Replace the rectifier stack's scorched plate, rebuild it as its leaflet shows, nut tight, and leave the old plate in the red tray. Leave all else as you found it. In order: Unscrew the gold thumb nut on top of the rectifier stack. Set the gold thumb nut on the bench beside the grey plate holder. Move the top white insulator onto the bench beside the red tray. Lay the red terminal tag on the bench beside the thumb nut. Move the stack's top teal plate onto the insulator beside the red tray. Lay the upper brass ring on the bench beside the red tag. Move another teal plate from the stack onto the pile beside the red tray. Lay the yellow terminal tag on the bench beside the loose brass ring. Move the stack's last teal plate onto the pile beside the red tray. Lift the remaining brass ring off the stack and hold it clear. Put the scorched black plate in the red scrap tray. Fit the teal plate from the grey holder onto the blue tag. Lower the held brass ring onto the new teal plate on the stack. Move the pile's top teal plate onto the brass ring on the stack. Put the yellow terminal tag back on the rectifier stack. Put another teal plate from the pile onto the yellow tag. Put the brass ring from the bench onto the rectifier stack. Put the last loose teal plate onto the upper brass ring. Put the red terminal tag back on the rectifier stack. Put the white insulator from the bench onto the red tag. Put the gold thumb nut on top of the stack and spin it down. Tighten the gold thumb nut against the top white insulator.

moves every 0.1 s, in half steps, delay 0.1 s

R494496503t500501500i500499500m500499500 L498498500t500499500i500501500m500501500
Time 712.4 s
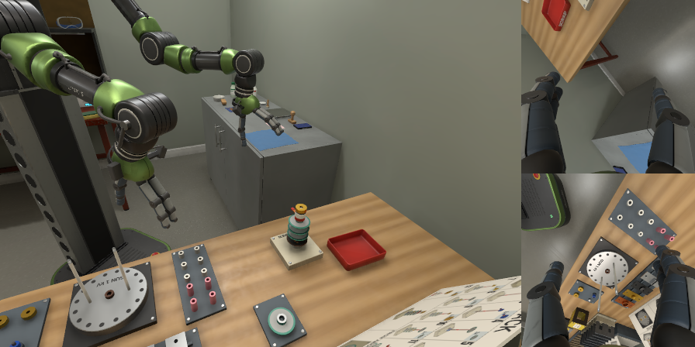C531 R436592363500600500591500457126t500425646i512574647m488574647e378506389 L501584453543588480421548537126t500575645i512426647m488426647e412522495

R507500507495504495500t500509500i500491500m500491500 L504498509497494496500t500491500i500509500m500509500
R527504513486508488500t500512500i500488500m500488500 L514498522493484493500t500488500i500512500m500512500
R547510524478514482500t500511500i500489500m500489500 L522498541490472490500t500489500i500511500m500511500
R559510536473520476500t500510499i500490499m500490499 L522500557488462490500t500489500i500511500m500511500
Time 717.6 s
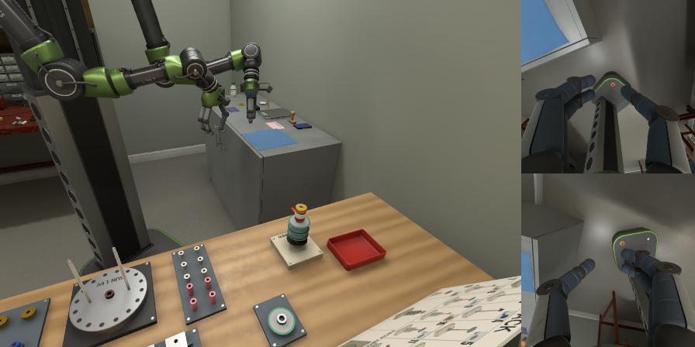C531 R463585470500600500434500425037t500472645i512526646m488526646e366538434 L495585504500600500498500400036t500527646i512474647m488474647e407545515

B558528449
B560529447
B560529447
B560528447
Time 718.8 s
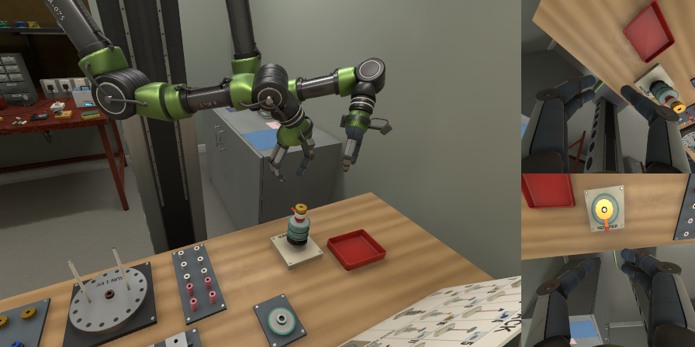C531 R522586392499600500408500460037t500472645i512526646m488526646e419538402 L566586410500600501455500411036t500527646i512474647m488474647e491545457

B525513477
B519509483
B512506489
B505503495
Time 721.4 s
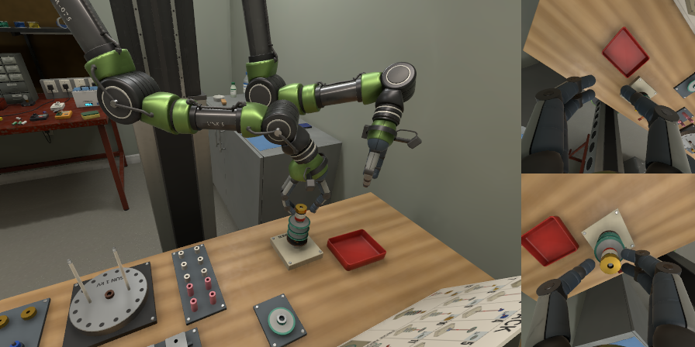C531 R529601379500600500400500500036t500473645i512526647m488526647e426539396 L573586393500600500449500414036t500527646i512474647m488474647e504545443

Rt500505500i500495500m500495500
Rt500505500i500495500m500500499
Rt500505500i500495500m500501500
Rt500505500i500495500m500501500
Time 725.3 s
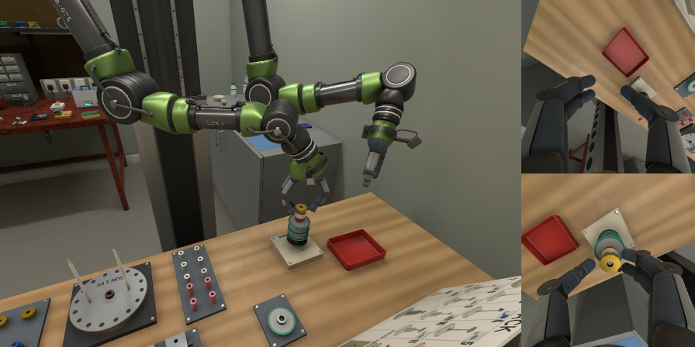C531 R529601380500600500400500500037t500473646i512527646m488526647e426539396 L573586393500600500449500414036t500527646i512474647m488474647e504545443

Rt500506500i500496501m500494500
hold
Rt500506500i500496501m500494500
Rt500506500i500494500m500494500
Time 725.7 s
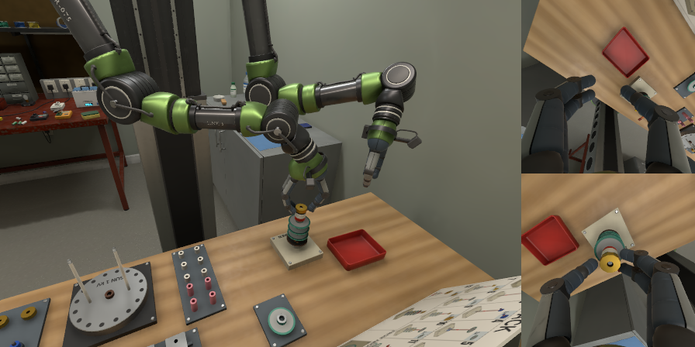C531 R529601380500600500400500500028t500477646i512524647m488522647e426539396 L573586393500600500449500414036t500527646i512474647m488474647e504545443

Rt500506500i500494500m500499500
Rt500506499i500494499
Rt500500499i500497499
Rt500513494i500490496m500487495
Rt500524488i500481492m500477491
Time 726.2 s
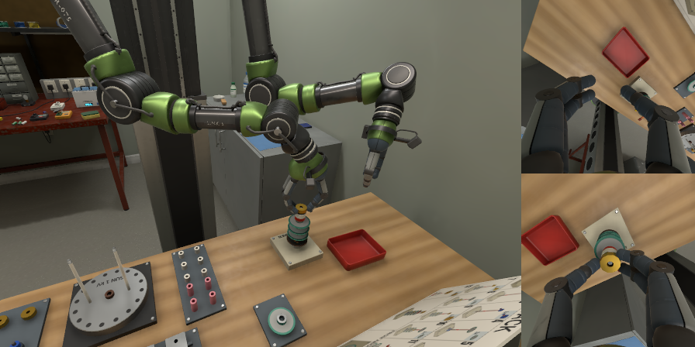C531 R529601380500600500400500500023t500481646i512520647m488522647e426539396 L573586393500600500449500414036t500527646i512474647m488474647e504545443

Rt500525488i500480492
R496496501500480500500
R496496501500446500500t500524489
R496496501500414500500m500479492
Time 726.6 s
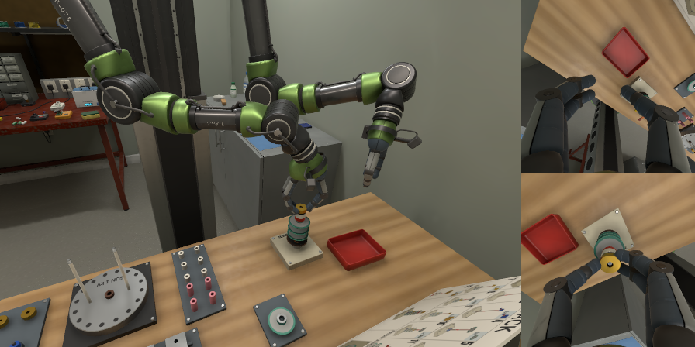C531 R529601380500600500400500495019t500482645i512518646m488519646e426539396 L573586393500600500449500414036t500527646i512474647m488474647e504545443

R496496503500394500500t500527487i500480492m500477491
R494496501502386498500t500530484i500478490m500475489
R494496501502384498500t500532482i500476489m500473488
R494496501502382498500
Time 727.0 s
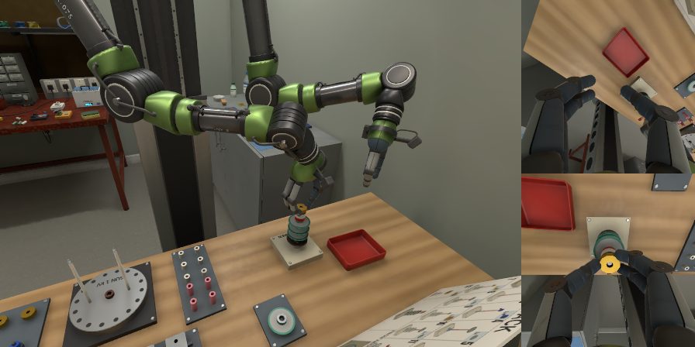C531 R529601380499600499418499442018t500482645i512517646m488519646e430537393 L573586393500600500449500414036t500527646i512474647m488474647e504545443

R496496501502382500500
R496496501502402500500
R496496501502436500500
hold
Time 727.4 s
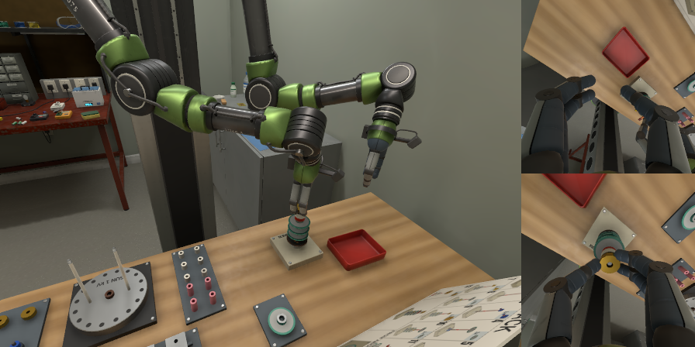C531 R528601380500600499465499406018t500483644i512517646m488519646e439531389 L573586393500600500449500414036t500527646i512474647m488474647e504545443

hold
hold
hold
Rt500525488i500481493m500479492
R491494497500502500500t500509497i500493498m500493498
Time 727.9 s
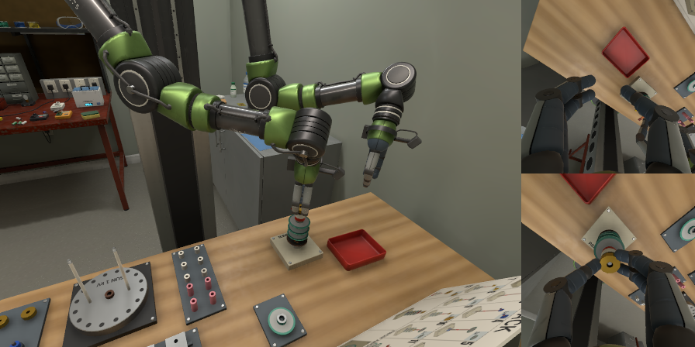C531 R528601380500600500474500404018t500483644i512517646m488519646e442530388 L573586393500600500449500414036t500527646i512474647m488474647e504545443

R468496490500516500500t500499500i500501500m500501500
R442498480500532500500t500498500i500502500m500502500
R427500458500544500500t500499499i500504500m500504500
R438500440500550500500t500501499i500505500m500506500
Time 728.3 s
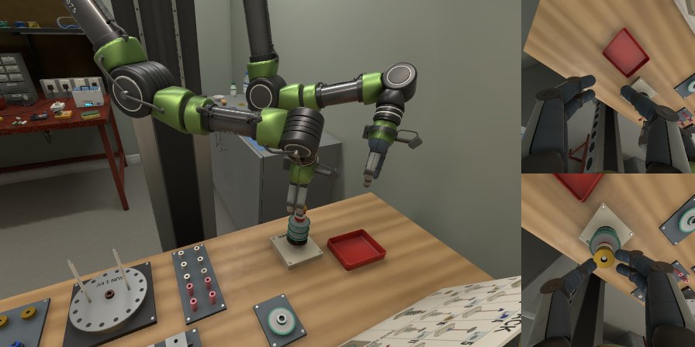C531 R524601379500600500464500407026t500475646i512518646m488519646e437532388 L573586393500600500449500414036t500527646i512474647m488474647e504545443

R479500431500552500500t500499499i500507500m500506500
R524498443500554500500t500497499
R553500480500552500500t500496500m500503500
R561498522500552500500
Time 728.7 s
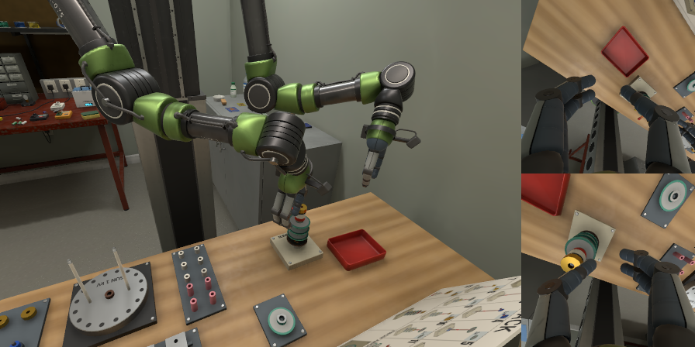C531 R521601369500600500439500421034t500474645i512525646m488525646e430536387 L572585393500600500449500414036t500527646i512474647m488474647e504545443

R539498556500552500500
R508496576500550498500i500501500
R468498571500542498500
R443498553500530498500
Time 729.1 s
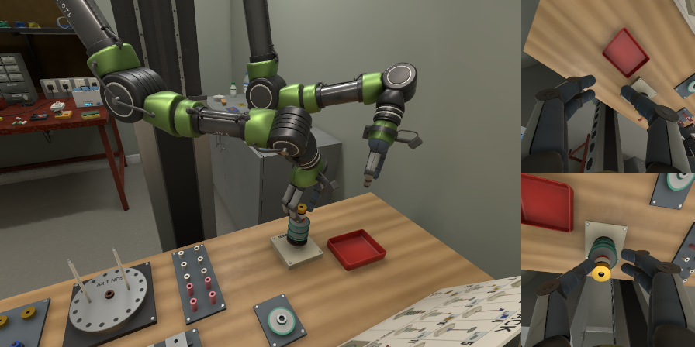C531 R528601376499600500419500441037t500472645i512526646m488526646e432536390 L573586393500600500449500414036t500527646i512474647m488474647e504545443

R428498515500518500500
R429498476t500503500
R461500442t500505500
R503500426t500506500
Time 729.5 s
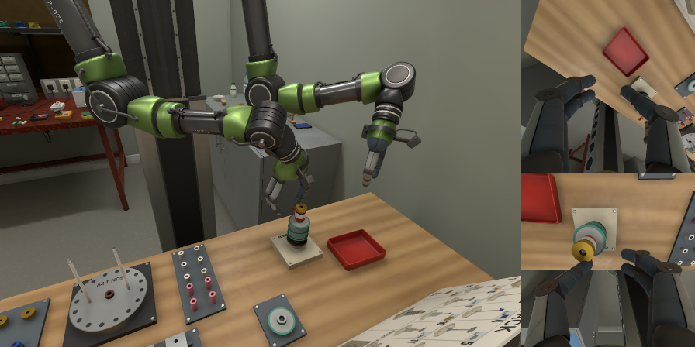C531 R517600379500600501413500450040t500469646i512526646m488526646e420541395 L573585393500600500449500414036t500527646i512474647m488474647e504545443

R547498443t500504500
R571498479
R560498526t500496501
R533498559t500493501
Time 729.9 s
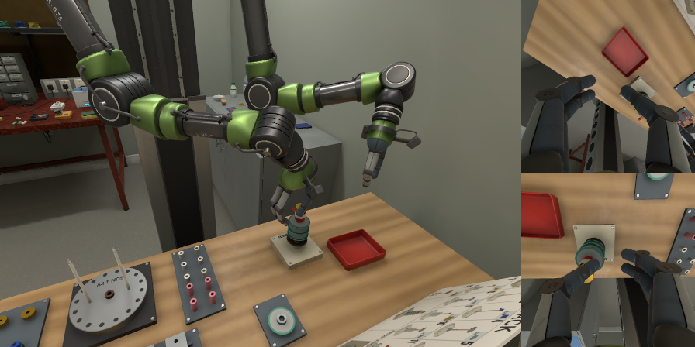C531 R523600371500600501413500451030t500480644i512526646m488526646e425539391 L573586393500600501449500414036t500527646i512474647m488474647e504545443

R490498569t500492501
R451498564t500492501
R427498521
R425498479t500501500
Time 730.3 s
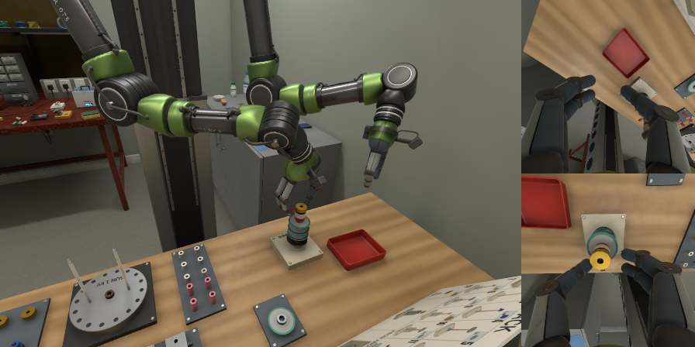C531 R524600381500600500413500451041t500468646i512526646m488526646e425539394 L573586393500600500449500414036t500527646i512474647m488474647e504545443

R461500440t500502500
R505502424t500505499
R549500444
R574498481t500500501
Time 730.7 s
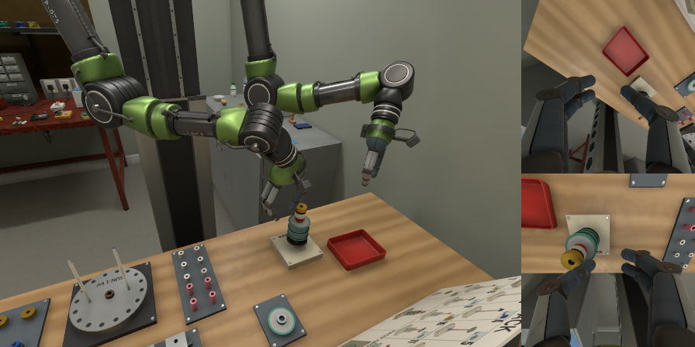C531 R517600373500600501413500450035t500475645i512526646m488526646e420541393 L572585393500600500449500414036t500527646i512474647m488474647e504545443

R562498527t500497501
R533498561t500494502
R490498571t500493501
R453498563t500494501
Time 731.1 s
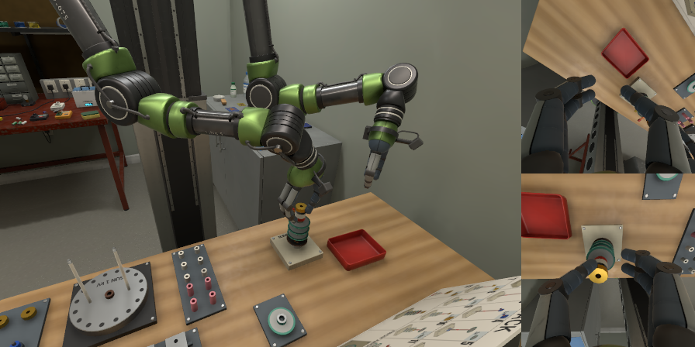C531 R527600375500600500413500451036t500473646i512526646m488526646e428538391 L573586393500600501449500414036t500527646i512474647m488474647e504545443

R429498521
R429498478t500502500
R463498442t500503499
R507500426t500505499
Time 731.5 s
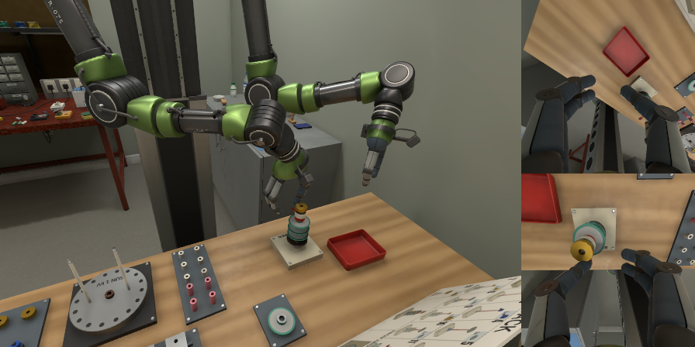C531 R517600379500600500413500450042t500467646i512526646m488526646e420541395 L572585394500600500449500414036t500527646i512474647m488474647e504545443

R549498444t500505499
R574498481
R562500527
R533498561t500495501
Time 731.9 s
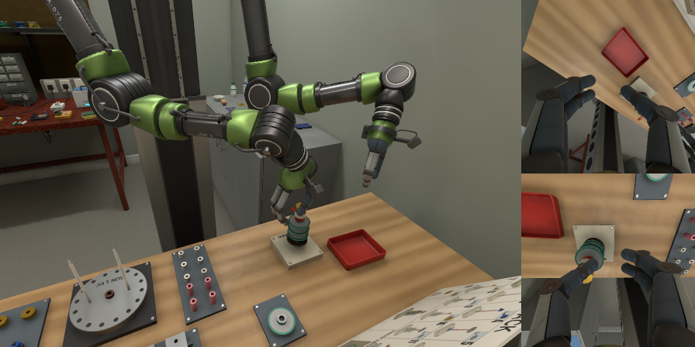C531 R523600371500600501413500450032t500478644i512526646m488526646e425539391 L573586393500600501449500414036t500527646i512474647m488474647e504545443

R490498571t500494502
R453498565t500494501
R427498523
R427498479t500502500
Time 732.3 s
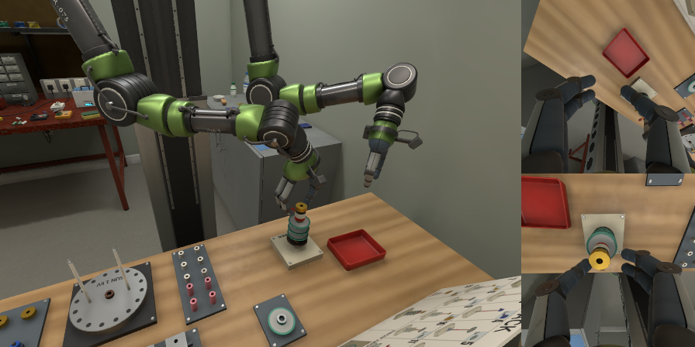C531 R523600381500600500413500451041t500468646i512526646m488526646e425539394 L573586393500600500449500414036t500527646i512474647m488474647e504545443

R461498440t500503500
R507500424t500505500
R551500446
R576500484
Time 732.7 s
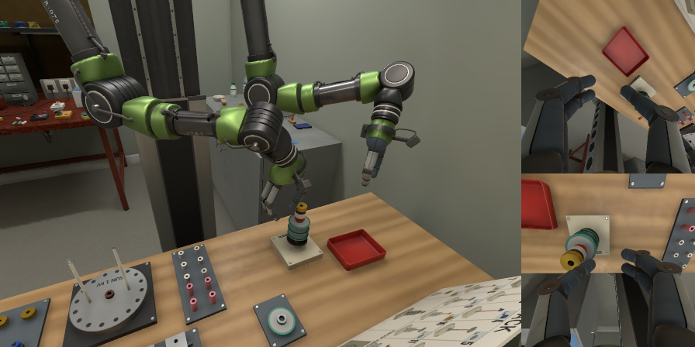C531 R517600373500600501413500450035t500474645i512527646m488526646e420541393 L572585393500600500449500414036t500527646i512474647m488474647e504545443

R563500531
R534498563
R488496571t500496500
R450498562
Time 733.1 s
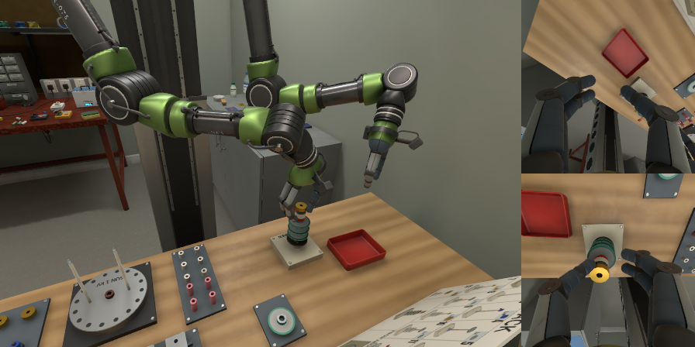C531 R527600376499600500413500451037t500472646i512526646m488526646e428538391 L574586393500600500449500414036t500527646i512474647m488474647e504545443

R428498519
R428500474
R464500437t500502499
R508500423
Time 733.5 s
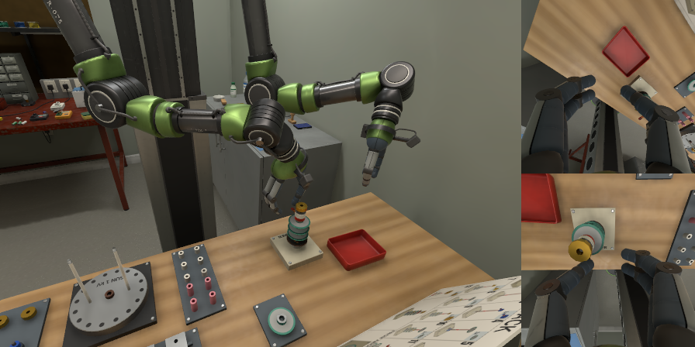C531 R517600379500600500413500450038t500471646i512527646m488526646e420541395 L572585394500600500449500414036t500527646i512474647m488474647e504545443

R552500450500500500500t500501500
R575498488
R566496539t500498501
R543496567
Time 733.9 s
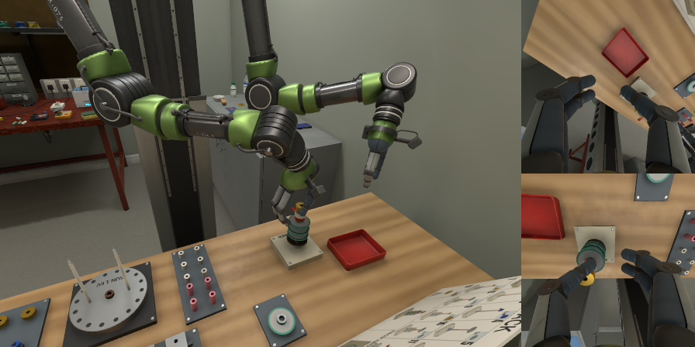C531 R524600371500600501413500450035t500474645i512526646m488526646e426539391 L573586393500600501449500414036t500527646i512474647m488474647e504545443

R517496562
R503496538
hold
hold
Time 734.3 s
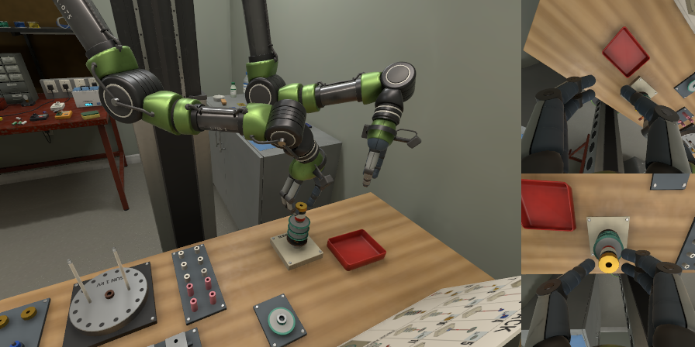C531 R528599380500600500413500450037t500472645i512527646m488526646e429537393 L573585393500600500449500414036t500527646i512474647m488474647e504545443

hold
hold
hold
R496498503500498500500t500504500i500496500m500496500
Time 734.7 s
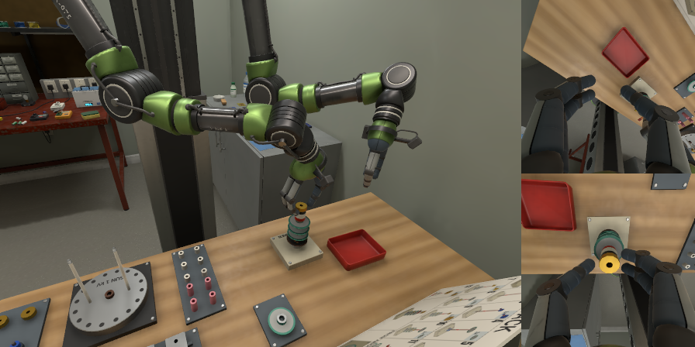C531 R529600380500600500413500450037t500472645i512527646m488526646e430537393 L573586393500600500449500414036t500527646i512474647m488474647e504545443

R496498501500496500500t500505500m500495500
R496498501500498500500t500505500i500496500
R498498500500502500500t500505500i500496500m500495500
Rt500505500i500496500m500495500
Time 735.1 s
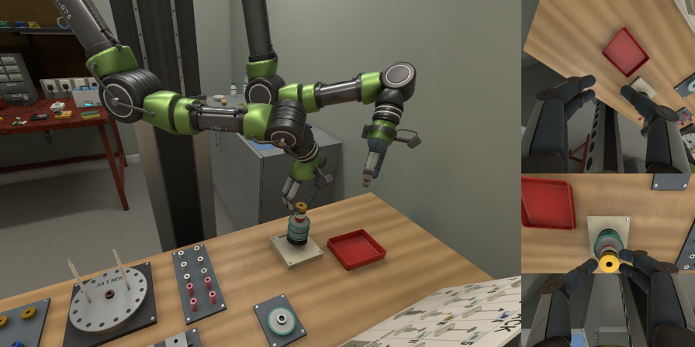C531 R528600380500600500414500449028t500477645i512523646m488522646e430537393 L573586393500600500449500414036t500527646i512474647m488474647e504545443

Rt500505500i500496500
Rt500502500i500496500m500499500
R496498501500494498500t500499500i500496500m500501500
R496500501500458498500t500503499i500499500m500498499
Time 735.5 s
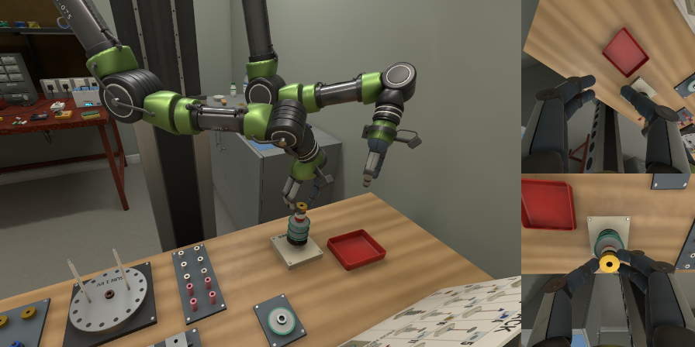C531 R529599380500600500413500450023t500480646i512520647m488520647e430537393 L573586393500600500449500414036t500527646i512474647m488474647e504545443

R496500501500416500500t500507498i500497499m500495499
R496500503500384500500i500498499
R496496503500378500500t500506498m500497499
R496482503502408500500t500506498m500496499
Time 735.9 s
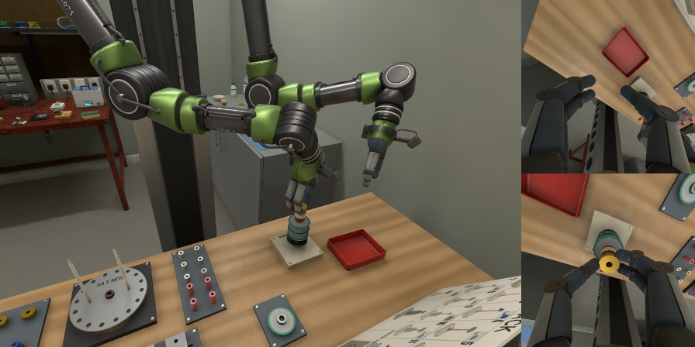C531 R528600380499600499443499418021t500481646i512519646m488519647e434534390 L573586393500600500449500414036t500527646i512474647m488474647e504545443

R496468501t500506498i500496499 L494498501
R486454490502488500500t500507498m500494499 L484500499500504500500
R473450476500512500500i500495498m500494498 L466502494500510500500
R456464461500530500500 L440508482500518500500
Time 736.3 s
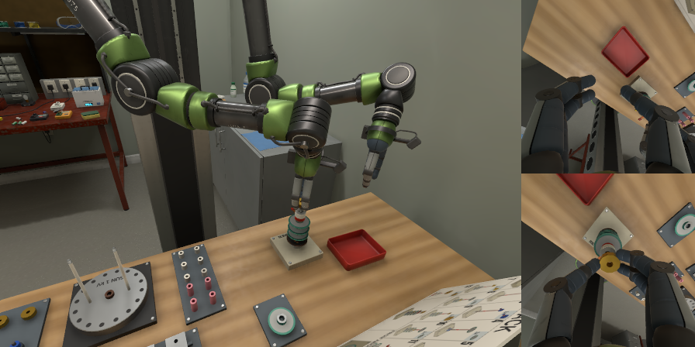C531 R527595379500600500469500405021t500482645i512519646m488519647e440531388 L572586393500600500448500415036t500527646i512474647m488474647e504545443

R446486451500540500500t500508497i500494498m500493497 L414512473500528500500
R441516442500548500500m500493498 L392518467500534500500
R438542438500550500500 L382520464500538500500
R438566438500550500500 L377520463498540500500
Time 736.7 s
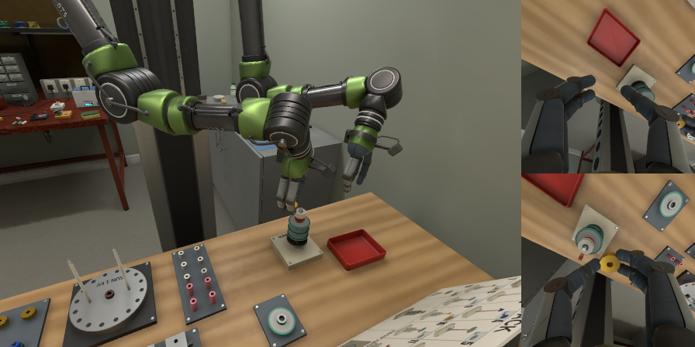C531 R519594371500600500449500414020t500482645i512519646m488519646e431536387 L558588388500600501436501423036t500527646i512474647m488474647e497546445

R438578440500548500500 L376522464498540500500
R438586440500548500500t500505499i500496499m500494499 L380522465498540500500
R439590442498548500500 L386526468500536500500
R440590440498548498500t500506498i500495498m500493498 L408542474500530500500
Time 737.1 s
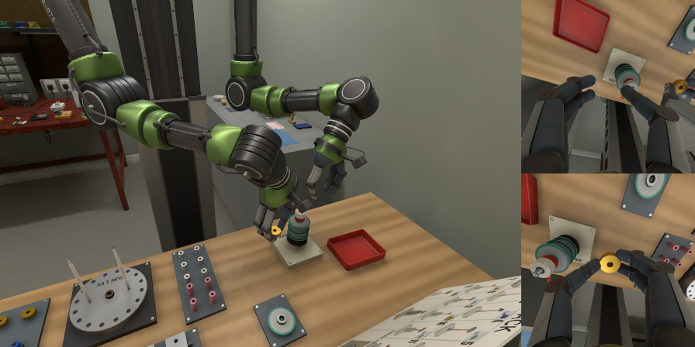C531 R510606361500600501427500431020t500482645i512519646m488519647e422540387 L539592382500600500420501440036t500527646i512474647m488474647e489547450

R441590442498548498500t500508497i500494498 L431560480500522502500
R448590448498542498500m500493497 L457564489498514502500
R458590459498534500500 L479556496
R471588475498522500500 L492536499
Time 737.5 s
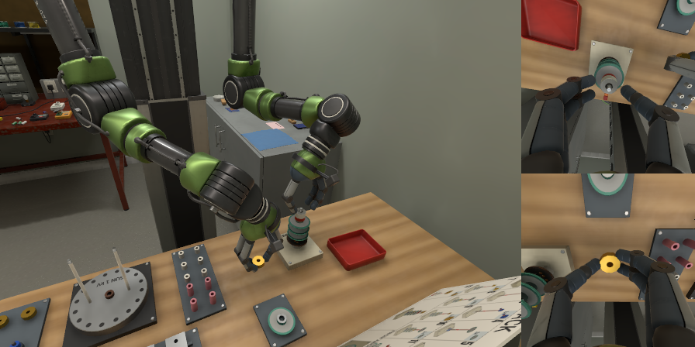C531 R501621351500600500412500452020t500482645i512519646m488519647e415542387 L528601379500600501413500450036t500527646i512474647m488474647e487546453

R483580487
R491562496
R496542499
R498524502
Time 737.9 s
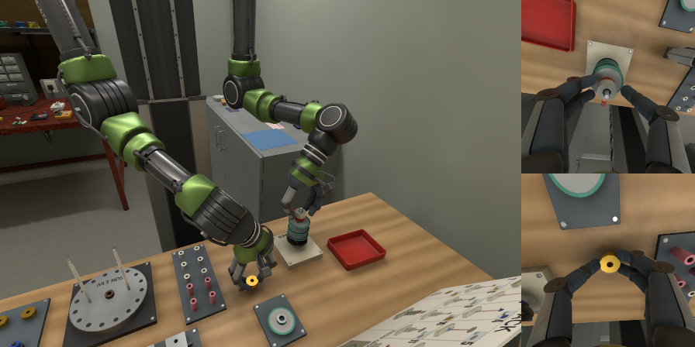C531 R498634349500600500409500458020t500482645i512519646m488519646e417541385 L528604379500600500413500451036t500527646i512474647m488474647e487546453

R498510502t500505499i500496499m500495499 L496498503
hold
hold
Rm500494498
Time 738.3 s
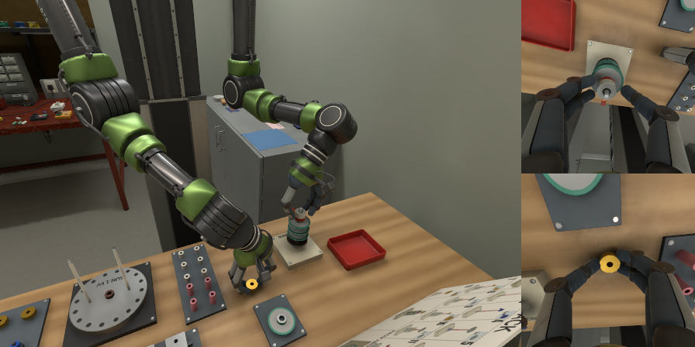C531 R498636349500600500409500458021t500482645i512519646m488519647e419540384 L528604379500600500413500451036t500527646i512474647m488474647e487546453

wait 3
R498500502
hold
hold
Rt500504499i500497499m500496499 L498498502500498498500t500496500i500504500m500504500
R500498502t500501500i500499500m500499500 L498496502500496498500t500495500i500505500m500505500
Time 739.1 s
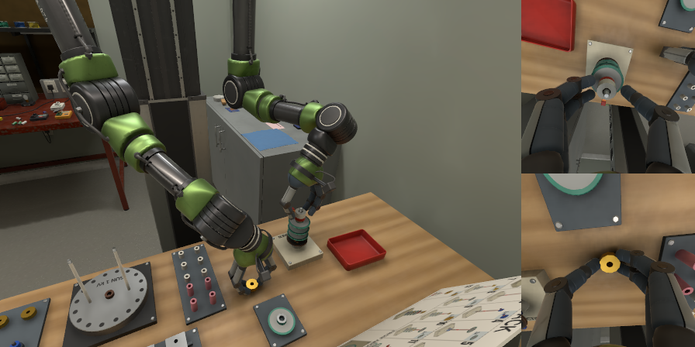C531 R498636349500600500409500458020t500482645i512519646m488519647e419540384 L528604379500600500413500451036t500527646i512474647m488474647e487546453

Rt500499500i500501500m500501500 Lt500495500i500505500m500505500
Rt500498500i500502500m500502500 L498498502500500500500t500495500i500505500m500505500
R498498500t500496500i500503500m500503500 L498498502500502500500t500495500i500505500m500505500
Rt500495500i500504500m500504500 Lt500495500i500505500m500505500
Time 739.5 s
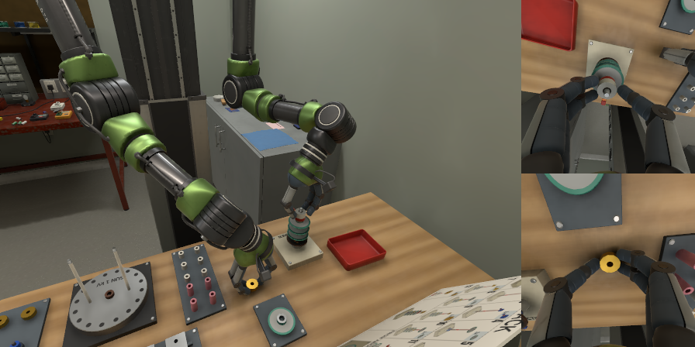C531 R499636349500600500409500458023t500480646i512521646m488521647e419540384 L528604379500600500414500449026t500522646i512479647m488479647e486546454

R498496500t500493500i500506500m500505500 Lt500499500i500505500m500501500
R498494500t500495500i500503500m500503500 L498496500t500498500i500501500m500501500
R498480500 L498480500t500495498i500503499m500504499
R499458504 L498462502t500493497i500503498m500505498
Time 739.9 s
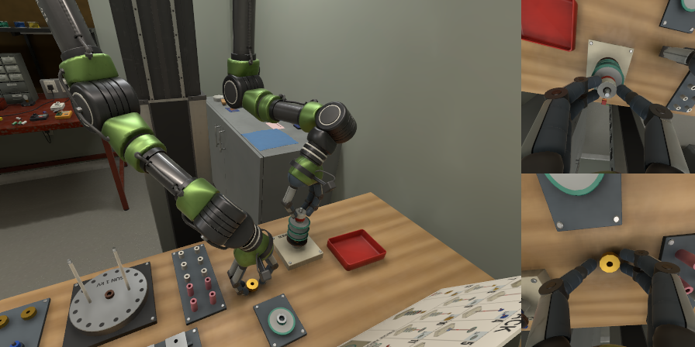C531 R499636349500600500409500458034t500474646i512526646m488525647e418540384 L528604379500600500413500450021t500520646i512483647m488481647e486546454

R508426513 L503438506i500504498
R519398525 L513426514500496500500t500494498i500505498m500506498
R535382538 L538440530500492500500
R548378552 L563470547500486500500
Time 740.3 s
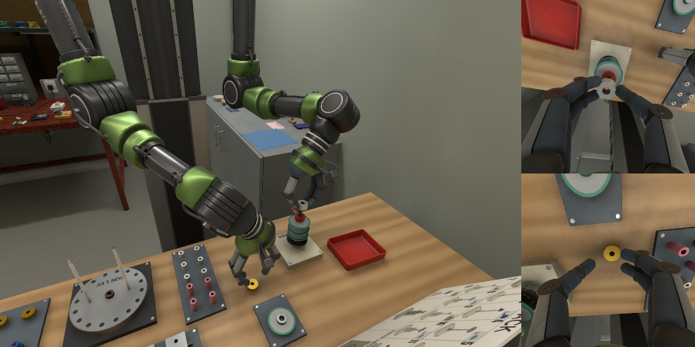C531 R500626351500600500409500458035t500473646i512526646m488525647e415542387 L529596380500600500414500450020t500518645i512482646m488481647e486546453

R556378561 L582516558500482500500
R561382566 L589556563502480500500
R568392573 L586584562502482500500
R576406582 L584598560502482500500
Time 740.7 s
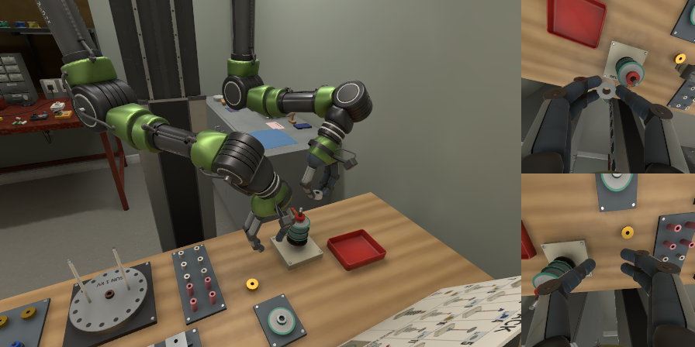C531 R509607359500600499409500458035t500473646i512526646m488525647e415542391 L540596388500600500418500442020t500518645i512483646m488481647e487546451

R581436589 L582604558500482498500
R583470591 L580606559500482498500
R569518577 L573606554500484498500
R549554556 L561606548502486498500
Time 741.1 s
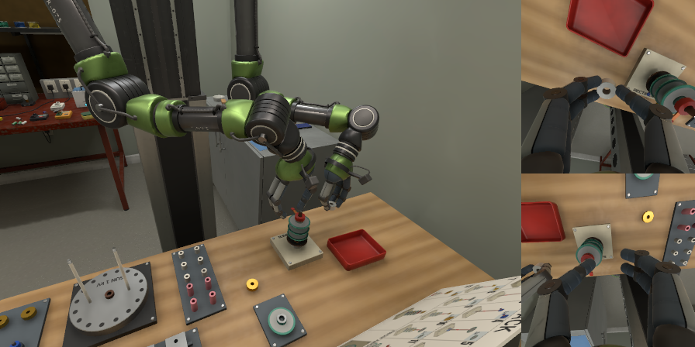C531 R522595373500600499409499458035t500473646i512526646m488525647e423540392 L555612397499600500425499434020t500518645i512483646m488481647e492547448

R526570534 L540600531
R509564517 L520592519
R501542506 L505570507
L501548504
